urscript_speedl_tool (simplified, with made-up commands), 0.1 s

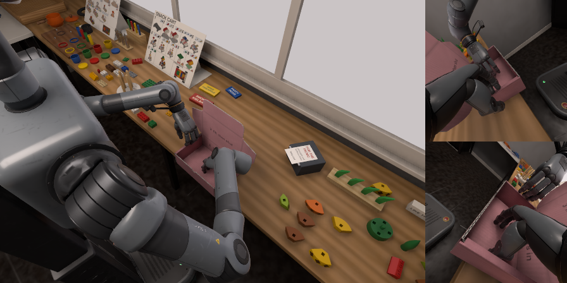R 2 891 519, 1 100 1, -72 0 69, 69, tips 16 6 124, 28 91 125, 6 91 124, -17 93 121. L -124 819 655, -6 100 -4, -70 -2 71, 28, tips 16 -23 124, 25 -68 124, 6 -67 123, -15 -72 121. Base. Camera 1710, 0 79 62, 100 0 0

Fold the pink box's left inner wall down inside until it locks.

right: speedl(in_tool([0.000, 0.000, 0.000, 0.00, 0.00, 0.00]), a=5)
right: rq_move(113)
right: set_thumb([0.000, -0.035, -0.001])
right: set_index([0.005, 0.021, 0.000])
right: set_middle([0.000, 0.000, 0.000])
right: set_ring([0.000, 0.000, 0.000])
left: speedl(in_tool([0.000, 0.000, 0.000, 0.00, 0.00, 0.00]), a=5)
left: rq_move(160)
left: set_thumb([0.000, 0.000, 0.000])
left: set_index([0.010, -0.011, 0.002])
left: set_middle([0.000, 0.000, 0.000])
left: set_ring([-0.001, 0.010, 0.006])
set_base([0.000, 0.000, 0.00])
